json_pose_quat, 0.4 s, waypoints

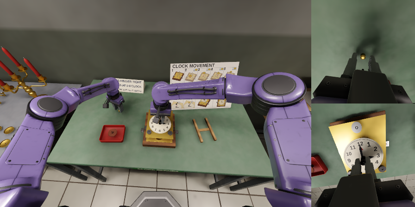R 492 -23 123, 0 0 -100, -7 -100 0, 15. L 640 242 28, 0 0 -100, -48 -88 0, 34. Base. Head 0 50. Camera 127 0 696, 64 0 -77, 0 -100 0
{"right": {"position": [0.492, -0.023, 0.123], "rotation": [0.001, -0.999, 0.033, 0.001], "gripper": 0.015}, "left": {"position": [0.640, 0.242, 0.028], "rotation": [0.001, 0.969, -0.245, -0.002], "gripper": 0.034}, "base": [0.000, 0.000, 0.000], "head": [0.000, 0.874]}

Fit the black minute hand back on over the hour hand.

{"right": {"position": [0.492, -0.023, 0.111], "rotation": [0.002, -0.999, 0.033, 0.000], "gripper": 0.000}, "left": {"position": [0.640, 0.242, 0.014], "rotation": [0.001, 0.969, -0.245, -0.001]}}
